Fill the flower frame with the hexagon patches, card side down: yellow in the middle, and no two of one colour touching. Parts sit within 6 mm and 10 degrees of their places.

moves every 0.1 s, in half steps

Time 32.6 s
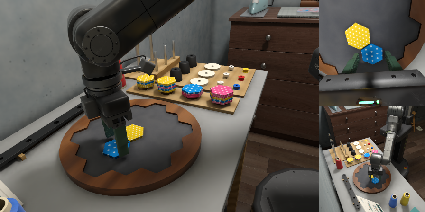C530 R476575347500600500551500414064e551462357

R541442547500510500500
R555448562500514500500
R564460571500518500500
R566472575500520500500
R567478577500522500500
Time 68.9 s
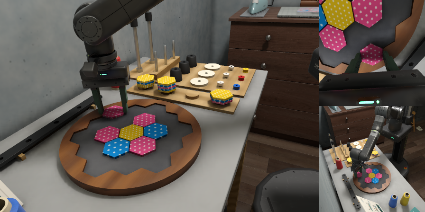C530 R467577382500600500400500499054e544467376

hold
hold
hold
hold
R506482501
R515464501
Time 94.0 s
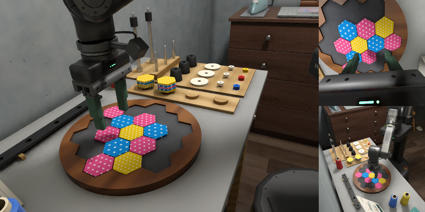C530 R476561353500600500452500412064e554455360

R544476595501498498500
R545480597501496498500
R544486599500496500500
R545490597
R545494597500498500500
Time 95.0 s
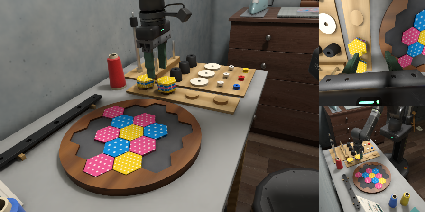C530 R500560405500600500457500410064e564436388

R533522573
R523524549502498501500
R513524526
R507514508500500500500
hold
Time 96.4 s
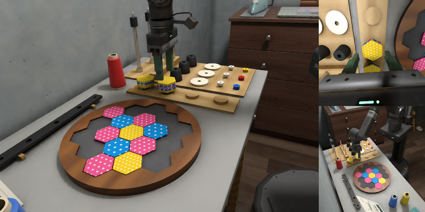C530 R504566413500600500457500410064e562438394

R507512492
R505514496
R503514499500500500495
R502510501
R502506501
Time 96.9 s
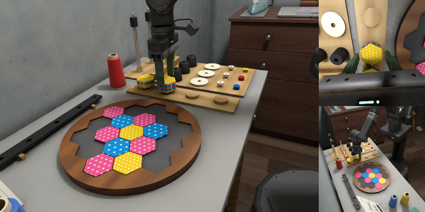C530 R504570412500600500456500410059e561440393

hold
R503500499500500500495
hold
R501498498500500500495
hold
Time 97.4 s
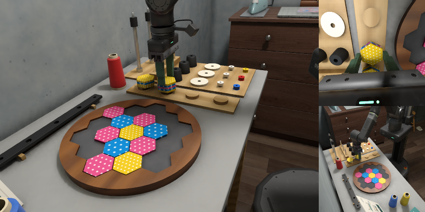C530 R504570411500600500456500410054e560440393

R502500501500500500495
hold
hold
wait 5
R502484492
R502470480
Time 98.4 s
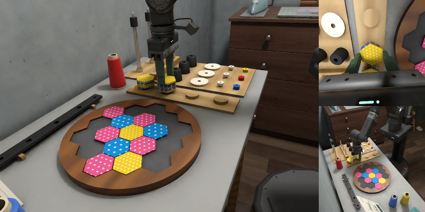C530 R504568411501600500456500410054e561439393

R501462453
R501466423500502500500
R500474404
R499484397500502500500
R500492395499504502500
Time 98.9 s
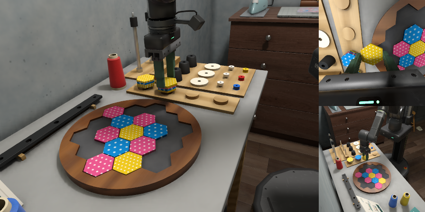C530 R504562388501600501455501411054e566435381

R500498395499504502500
R499504397
R497512396498502499500
R499520397498504499500
R501526402
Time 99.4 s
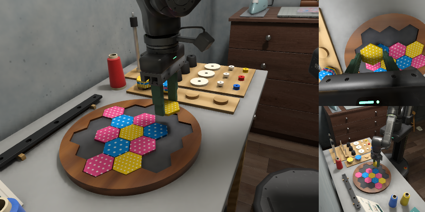C530 R503565359501600500452501412054e566438365

R502532417499502502500
R500538432499502502500
R500536459
R501528482
R502514496
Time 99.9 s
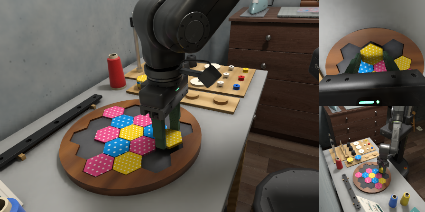C530 R503574346500600500451500413054e563445355

R503504499
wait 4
R501496503
hold
hold
hold
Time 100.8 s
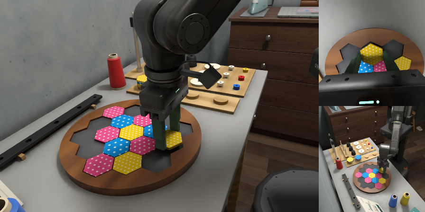C530 R503574346500600500451500413054e563445355

R504504502
R504510502
R502512501
R501510503
R501508503
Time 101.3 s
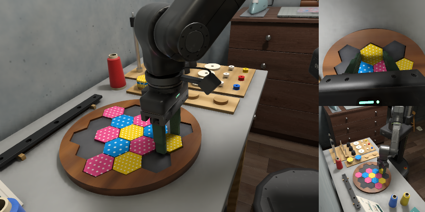C530 R503577347500600500451500413054e562447354

hold
R502500501
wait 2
R504498502500500500510
hold
R502498501
hold
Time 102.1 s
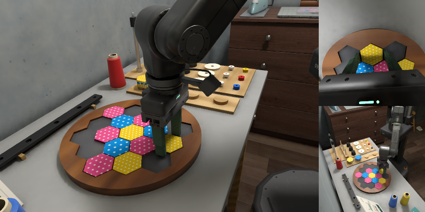C530 R503578347500600500451500413064e562447354

hold
hold
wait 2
R502480505
R502460513
R502442538
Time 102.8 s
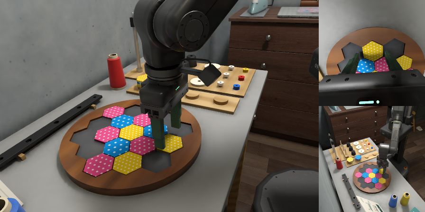C530 R503572348500600500451500413064e563445356

R502436563
R503444586500502500500
R504458598
R505470605
R505480608
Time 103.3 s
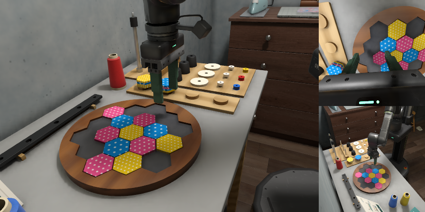C530 R504560373500600500451500413064e568435370

R504490609
R503496608500502500500
R504504607
R505512605
R503522595
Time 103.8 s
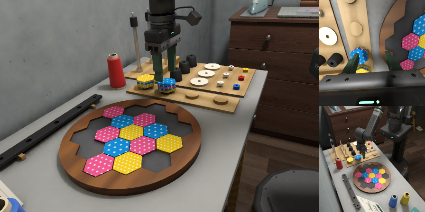C530 R504562402500600499450499413064e566434386

R503526579
R504528552
R503526529
R501514510
hold
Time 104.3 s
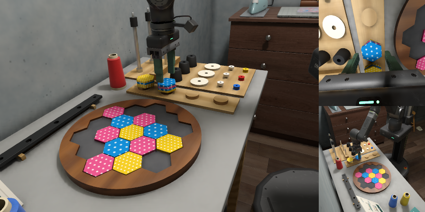C530 R504568412500600500450500413064e562438393

R503498499
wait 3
R501500498
hold
hold
R503498499
hold
hold
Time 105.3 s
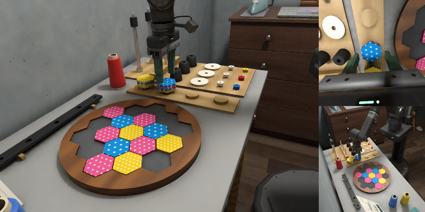C530 R504568412500600500450500413064e562438393

R502506501
R502514501500498500500
R502516501
R503512499500498500495
R503508499
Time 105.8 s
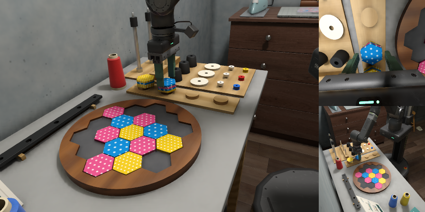C530 R505571412500600500451500413064e560440393

R503504499
R502502501
hold
R500498500500500500495
hold
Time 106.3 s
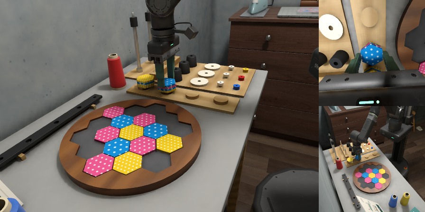C530 R504572412500600500451500413055e560441393

R503498499500500500495
hold
R502500501500502500495
hold
hold
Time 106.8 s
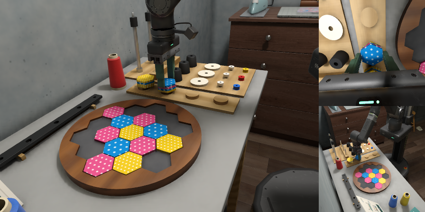C530 R505572412500600500450500413054e560441393

R500484491
R499470477
R498464449
R495466422
R492474405
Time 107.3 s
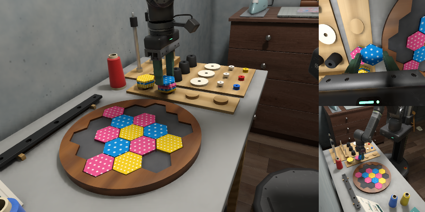C530 R504565402500600500450500413054e563437387

R491482399500498500500
R490490397
R491494395
R491498395
R490502397
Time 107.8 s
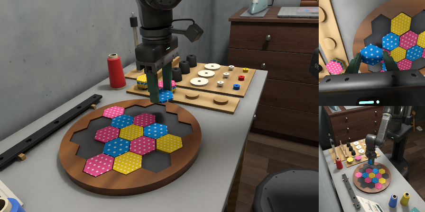C530 R500563370501600500451501413054e565437371

R490506397
R492512398
R492516398
R492520402
R492526414
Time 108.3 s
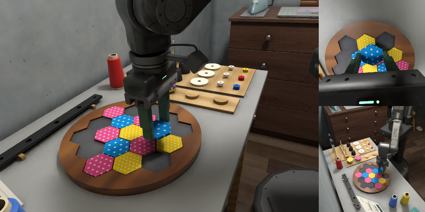C530 R497568343501600500451501413054e564444356

R494532431
R497532455
R499526477
R501514494
hold
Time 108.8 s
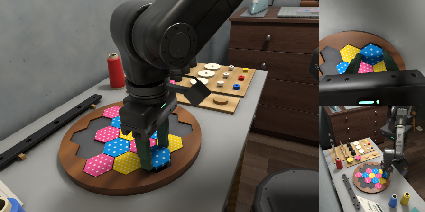C530 R496574334500600500451500413054e562451349

hold
R502498501
hold
R502502501
R501508503
R501510503
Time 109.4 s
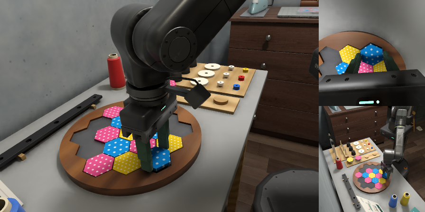C530 R496576334501600500451500413054e561452348

R501508503
R502504501
hold
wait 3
R503498504
hold
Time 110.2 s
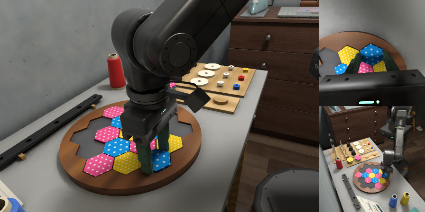C530 R496577334500600500451500413054e561453348

hold
hold
R502498501500500500510
hold
hold
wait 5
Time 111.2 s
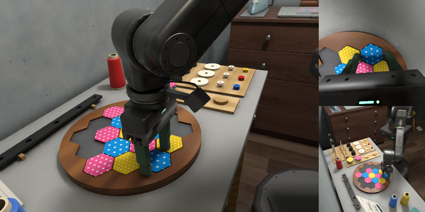C530 R496577334501600500451500413064e561453348

R502480508
R504462518
R507448542
R508446568
R510452590500498500500
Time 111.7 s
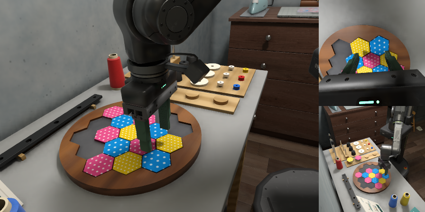C530 R497567343500600500451500413064e564445355

R512464600500496500500
R514474605500496500500
R514482605
R513488607502498501500
R513494607502496501500
